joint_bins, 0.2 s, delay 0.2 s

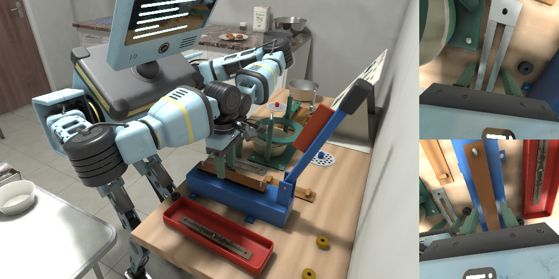R joints 137 17 -85 99 -81 95 -109, 477 -16 948, 8 2 -100, 21 -98 0, 48. L joints 147 35 -109 127 -77 75 -82, 397 126 862, 0 0 -100, 20 -98 0, 57. Torso joints 303. Base. Camera 874 -506 1434, -58 62 -53, 74 68 -1

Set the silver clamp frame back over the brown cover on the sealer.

132 124 130 118 136 135 124 110 128 128 128 128 128 128 128 133 128 128 128 128
